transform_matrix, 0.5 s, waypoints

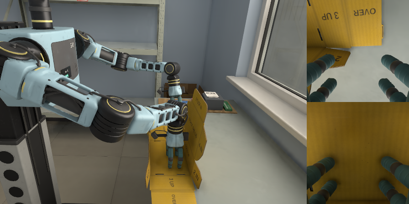R 510 -34 797, 3 0 -100, -3 100 0, 59, tips 18 -38 130, 19 38 131, -19 38 131, -19 -38 131. L 549 240 884, 17 -28 -95, 12 96 -26, 59, tips 19 38 131, 19 -38 131, -19 -38 131, -19 38 131. Base. Camera 411 -719 1331, 1 92 -38, 100 0 3
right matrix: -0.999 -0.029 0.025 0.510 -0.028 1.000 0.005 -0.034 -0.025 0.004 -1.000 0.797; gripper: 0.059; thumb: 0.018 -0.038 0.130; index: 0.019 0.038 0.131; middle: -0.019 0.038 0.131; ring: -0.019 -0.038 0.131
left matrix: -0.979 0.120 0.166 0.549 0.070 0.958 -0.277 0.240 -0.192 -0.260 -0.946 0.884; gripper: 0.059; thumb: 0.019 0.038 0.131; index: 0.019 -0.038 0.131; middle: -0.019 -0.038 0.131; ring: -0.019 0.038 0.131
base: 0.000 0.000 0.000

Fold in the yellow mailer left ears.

right matrix: -0.999 -0.027 0.042 0.512 -0.027 1.000 0.001 -0.036 -0.042 0.000 -0.999 0.784; gripper: 0.045; thumb: 0.017 -0.030 0.131; index: 0.019 0.031 0.132
left matrix: -0.974 0.091 0.210 0.632 0.023 0.952 -0.305 0.203 -0.227 -0.292 -0.929 0.853; gripper: 0.060
